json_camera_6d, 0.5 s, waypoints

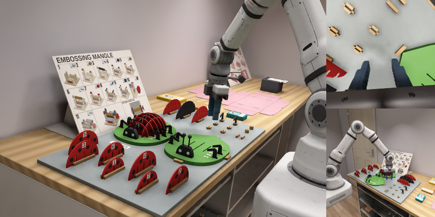R 186 24 1298, -10 96 28, 23 29 -93, 39. Base. Camera 459, 10 -95 -28
{"arm": {"position": [0.186, 0.024, 1.298], "rotation": [0.967, 0.031, 0.252, 0.232, 0.292, -0.928], "gripper": 0.039}, "base": [0.000, 0.000, 0.000]}

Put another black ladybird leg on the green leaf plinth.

{"arm": {"position": [0.292, 0.006, 1.401], "rotation": [0.640, -0.157, 0.752, 0.763, 0.247, -0.597], "gripper": 0.039}, "base": [0.000, 0.000, 0.000]}
